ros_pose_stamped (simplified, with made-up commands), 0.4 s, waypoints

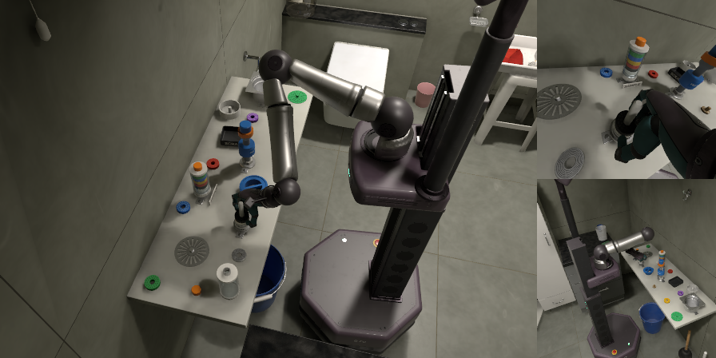R 472 159 875, 27 24 -93, 66 -75 0, 33, tips 15 14 110, 15 79 110, 6 45 65, -10 42 58, -22 41 53. Base. Camera 285 961 2070, 8 -63 -77, -99 -12 0
pose: {position: {x: 0.4716, y: 0.1593, z: 0.8751}, orientation: {x: -0.920, y: -0.348, z: -0.171, w: 0.065}}
gripper: {position: 0.0329}
thumb: {thumb_x: 0.0148, thumb_y: 0.0139, thumb_z: 0.1097}
index: {index_x: 0.0154, index_y: 0.0792, index_z: 0.1095}
middle: {middle_x: 0.0060, middle_y: 0.0445, middle_z: 0.0646}
ring: {ring_x: -0.0105, ring_y: 0.0418, ring_z: 0.0579}
little: {little_x: -0.0219, little_y: 0.0411, little_z: 0.0527}
base: {forward: 0.0000, left: 0.0000, turn_left: 0.000}

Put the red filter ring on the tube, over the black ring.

pose: {position: {x: 0.4671, y: 0.1563, z: 0.8844}, orientation: {x: -0.920, y: -0.348, z: -0.170, w: 0.065}}
gripper: {position: 0.0332}
thumb: {thumb_x: 0.0144, thumb_y: 0.0132, thumb_z: 0.1101}
index: {index_x: 0.0152, index_y: 0.0794, index_z: 0.1096}
middle: {middle_x: 0.0060, middle_y: 0.0434, middle_z: 0.0730}
ring: {ring_x: -0.0094, ring_y: 0.0387, ring_z: 0.0628}
little: {little_x: -0.0221, little_y: 0.0402, little_z: 0.0576}
base: {forward: -0.0001, left: 0.0001, turn_left: 0.000}
